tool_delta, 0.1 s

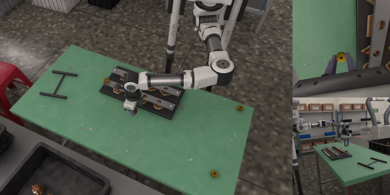R -57 961 607, 0 100 0, 32 0 95, 28. Base. Camera 1023, 0 81 58, 100 0 0

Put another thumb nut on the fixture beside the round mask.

R473515461500499481472 B500500500
